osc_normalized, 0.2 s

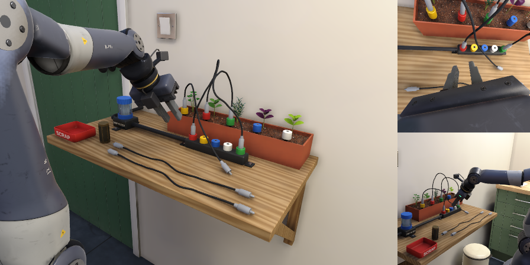R 487 86 970, 57 -13 -81, 23 -92 30, 27. Base. Camera -72 -377 1210, 77 52 -37, 57 -82 4

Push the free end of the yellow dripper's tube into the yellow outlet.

[-0.100, -0.294, -0.121, -0.189, 0.133, 0.200, 0.51, 0.000, 0.000, 0.000]
